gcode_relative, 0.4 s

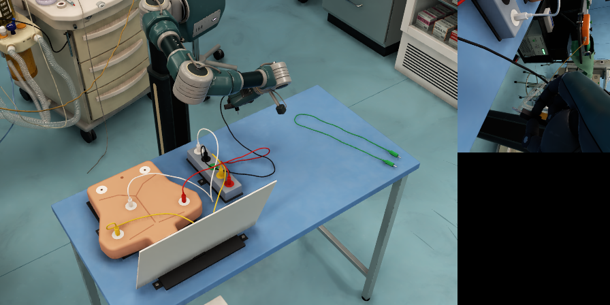R 311 -66 121, -54 30 -78, -44 -90 -4, 0, tips 18 37 106, 18 58 108, 7 45 63, -10 44 56, -22 42 51. Base. Camera 1288 -1212 1340, -48 54 -69, 76 66 -1

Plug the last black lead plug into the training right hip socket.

G91 G1 X-26.3 Y-49.4 Z10.2 A3.5 B7.4 C-22.0 S0.0
